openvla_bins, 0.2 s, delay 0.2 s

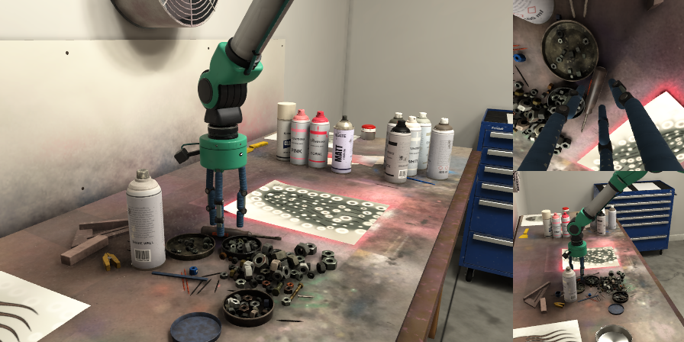R -71 117 982, -1 96 29, -77 -19 61, 56. Camera 433, 1 -96 -29

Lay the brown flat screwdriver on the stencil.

128 129 128 128 128 128 111
